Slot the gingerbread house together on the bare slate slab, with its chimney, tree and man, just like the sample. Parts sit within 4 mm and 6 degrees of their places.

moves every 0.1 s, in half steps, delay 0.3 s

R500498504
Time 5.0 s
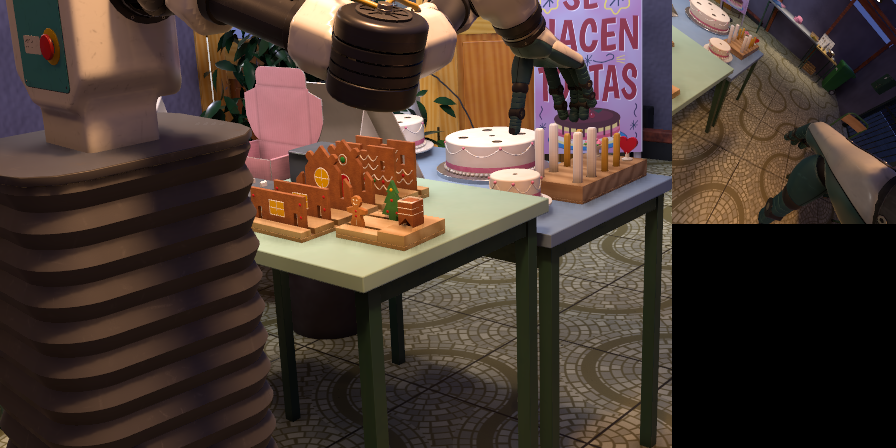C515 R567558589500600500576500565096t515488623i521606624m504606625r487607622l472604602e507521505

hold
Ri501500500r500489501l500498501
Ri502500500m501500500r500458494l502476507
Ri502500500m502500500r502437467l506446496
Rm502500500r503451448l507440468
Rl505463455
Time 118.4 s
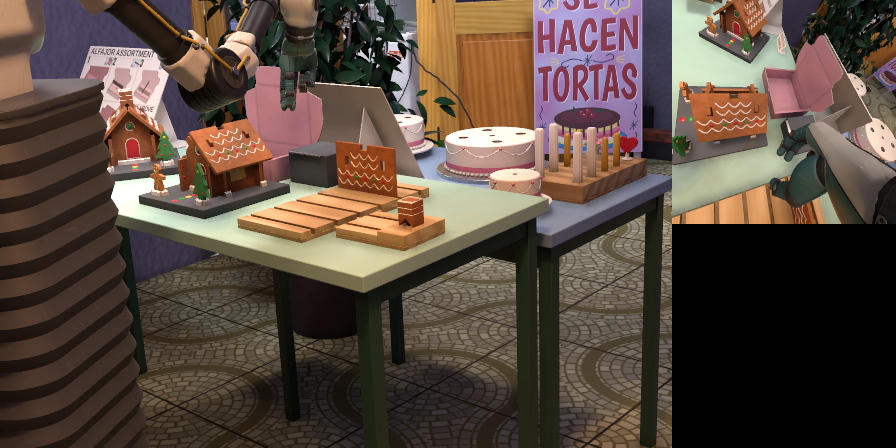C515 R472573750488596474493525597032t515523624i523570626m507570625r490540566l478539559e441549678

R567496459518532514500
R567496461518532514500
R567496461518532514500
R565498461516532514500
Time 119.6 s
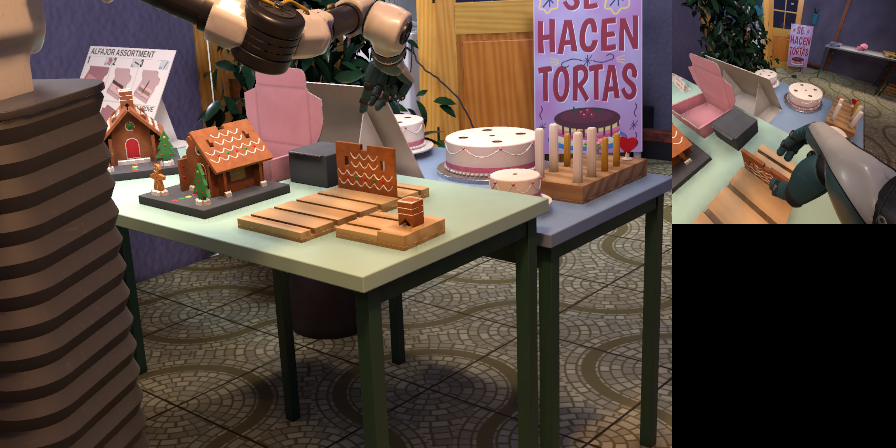C515 R513573728458586528555499584032t515523624i523570626m507570625r490540566l478539559e470526632

R528588482508514506500
R508602494504506504500
R498598500
R494562504
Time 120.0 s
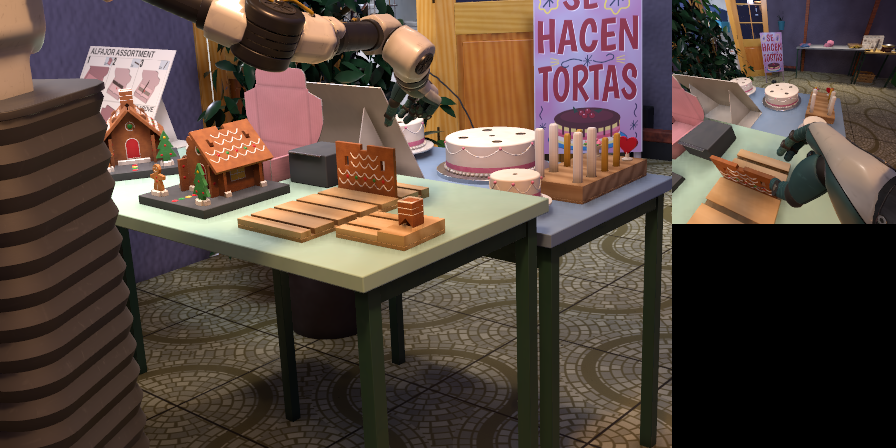C515 R525582722458580544570497572032t515523624i523570626m507570625r490540566l478539559e470525630

R494524502
hold
hold
hold
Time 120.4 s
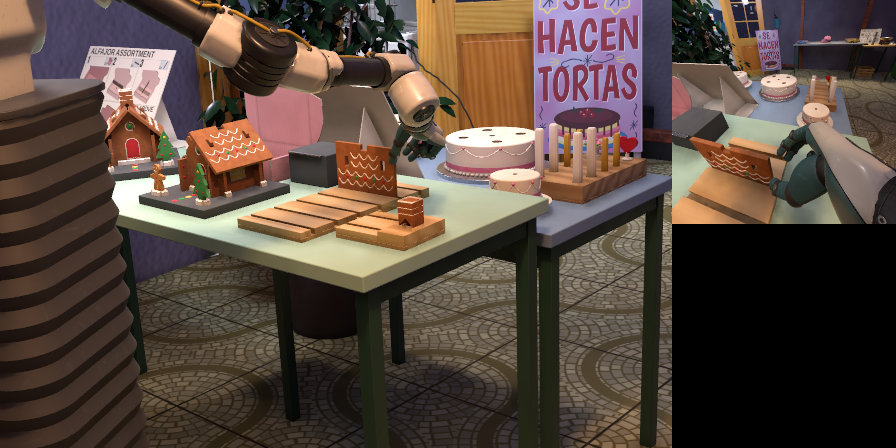C515 R526599722458578546571497571032t515523624i523570626m507570625r490540566l478539559e465535642

hold
hold
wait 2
R494494500
hold
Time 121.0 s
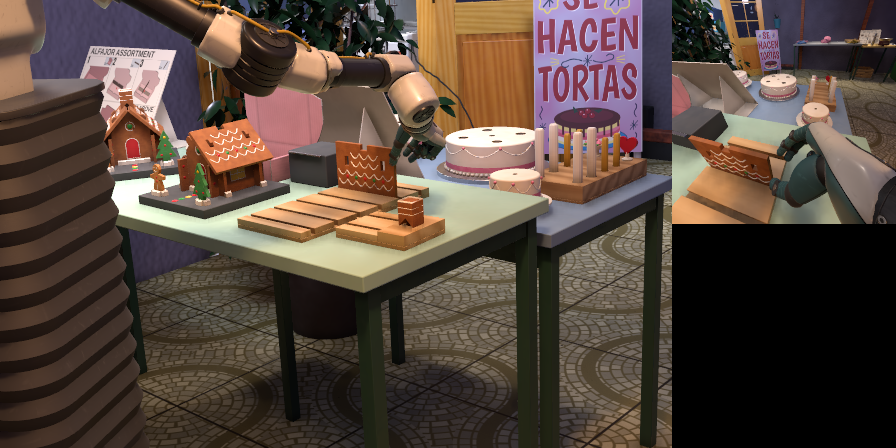C515 R526599722458579545571497571032t515523624i523570626m507570625r490540566l478539559e465535642

hold
hold
R484516516t500505500i500494500m500495500
R474538530
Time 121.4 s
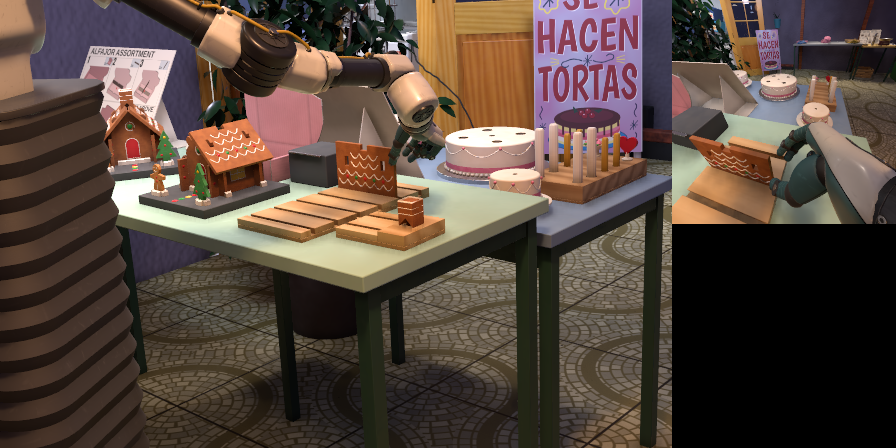C515 R525599722458579545571497571032t515523624i523570626m507570625r490540566l478539559e465536641

R469542532t500505500i500494500m500495500
R478528522t500504500i500494500m500495500
R488512510t500504500i500494500m500495500
R494502502t500504500i500494500m500495500
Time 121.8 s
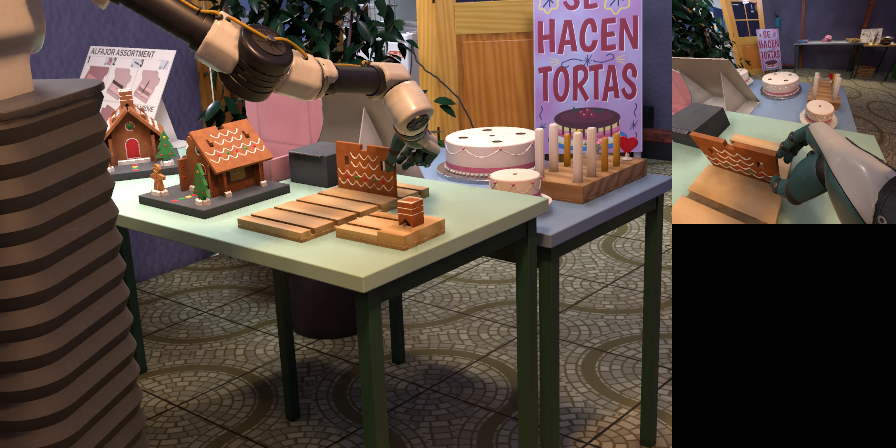C515 R523604726458578546571497571023t515527624i523565626m507566625r490540566l478539559e463538645

R496496498t500504500i500494500m500495500
Rt500504500i500494500m500495500
Rt500504500i500493500m500495500
Rt500505500i500496499m500495500
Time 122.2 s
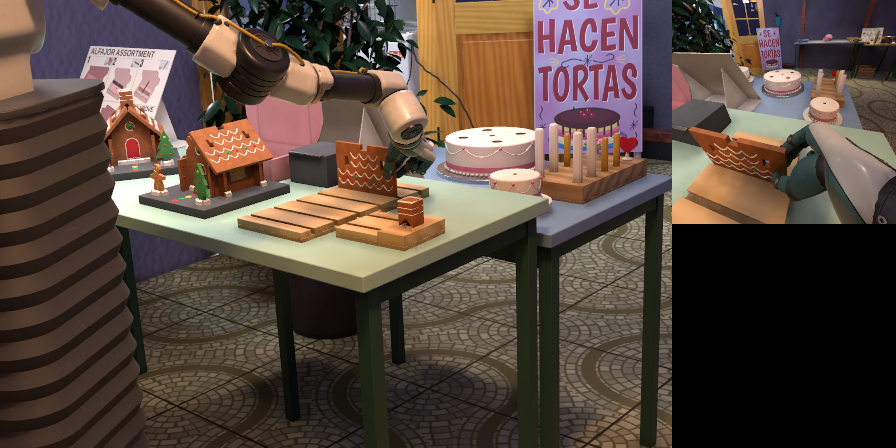C515 R521607728458579545571497571012t515532624i524558626m507560625r490540566l478539559e461540649

Rt500499500i500499499m500495500
Rt501514495i498491496m499495497r500500499l501500499
Rt503529487i497487494m499491493r500500497l501501498
Rt505539480i495484492m499487491l501501497
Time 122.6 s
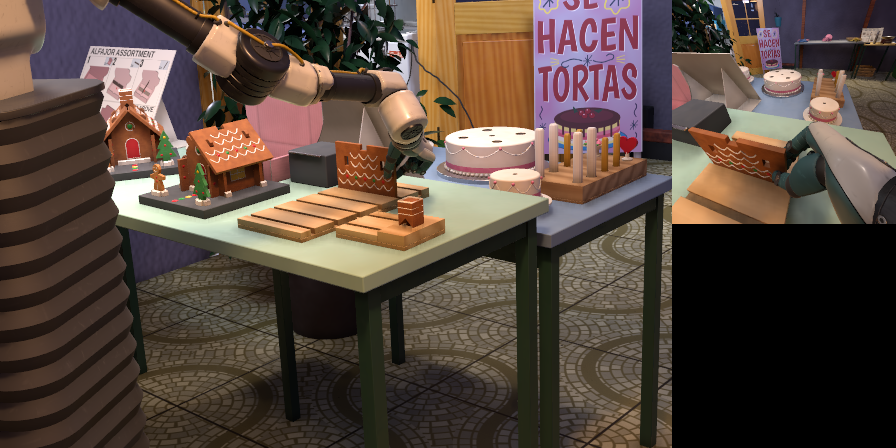C515 R521607728458579545571497571005t515534625i524553626m507554626r490540566l478539559e461540649

Rr500500497
Rm500488493r500500497l500500498
Rt503536482i491484492r500500497l500500498
Rr500500497l500500498
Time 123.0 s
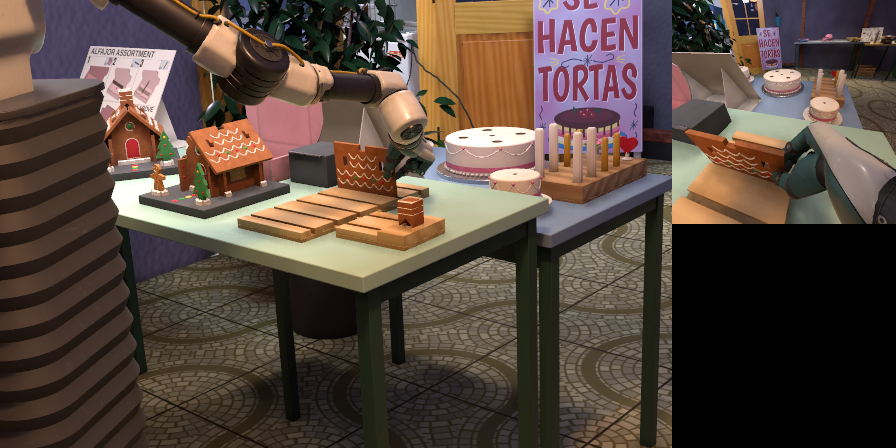C515 R521607728458579545571497570001t516534624i528550626m501551623r490540563l479540556e461540649

Rt502536482i491481491r500500497l500501498
Rl502498500
R496494498
Ri495481491
